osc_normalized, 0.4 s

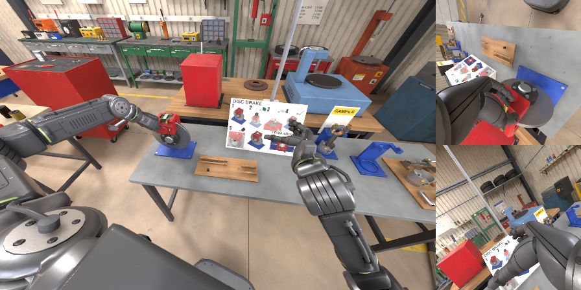R 487 -10 1193, 57 79 -23, 82 -57 9, 81, tips 13 -10 103, 18 89 104, 3 90 105, -11 90 102, -24 88 86. L 502 522 1033, 56 50 -66, -21 86 47, 21, tips 13 -22 105, 20 -56 106, 6 -54 104, -8 -34 55, -18 -33 50. Base. Camera 123 32 1460, 64 27 -72, 38 -92 0

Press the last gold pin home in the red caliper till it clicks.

[0.004, 0.002, -0.002, 0.000, 0.000, 0.000, -1.00, 0.000, 0.000, 0.000, 0.000, 0.000, 0.000, 0.000, 0.000, 0.000, 0.000, 0.000, 0.000, 0.000, 0.000, 0.000, 0.033, 0.013, -0.003, 0.000, 0.000, 0.000, 0.42, 0.000, 0.000, 0.000, 0.000, 0.000, 0.000, -0.009, -0.016, 0.011, 0.000, 0.000, 0.000, 0.000, 0.000, 0.000, 0.000, 0.000, 0.000]
